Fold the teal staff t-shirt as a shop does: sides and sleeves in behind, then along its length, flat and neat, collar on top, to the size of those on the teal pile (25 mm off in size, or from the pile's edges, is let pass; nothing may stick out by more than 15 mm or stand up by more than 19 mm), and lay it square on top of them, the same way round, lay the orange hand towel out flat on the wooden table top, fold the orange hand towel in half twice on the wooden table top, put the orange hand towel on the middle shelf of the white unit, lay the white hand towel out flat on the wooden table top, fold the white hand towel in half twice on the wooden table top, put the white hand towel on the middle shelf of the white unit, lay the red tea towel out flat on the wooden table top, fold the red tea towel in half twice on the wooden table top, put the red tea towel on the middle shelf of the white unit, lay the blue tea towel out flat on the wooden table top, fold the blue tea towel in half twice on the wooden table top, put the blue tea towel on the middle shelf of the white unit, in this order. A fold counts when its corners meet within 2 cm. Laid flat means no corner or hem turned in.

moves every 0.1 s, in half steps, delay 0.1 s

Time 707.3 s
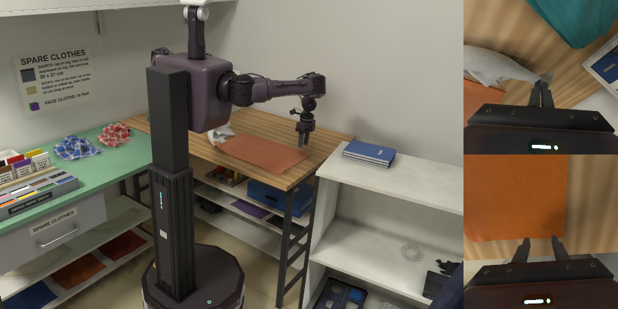C525 R599698691496600496565506576044e589603625 L493687805529595512509485599003e418606749

L510552520502494509500
L509544516504496507500
L506530510504498504500
L503514503
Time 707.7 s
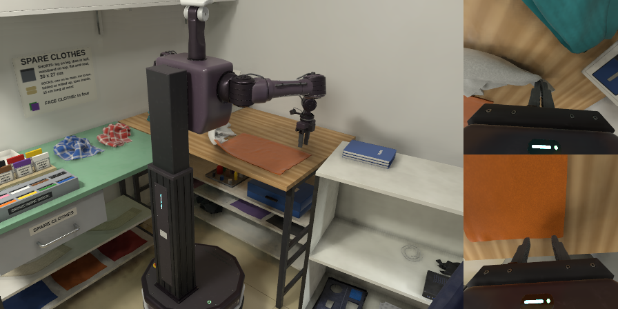C525 R599698691496600496565506576044e589603625 L495697809523596514507484598003e426609750

L499502499
hold
hold
hold
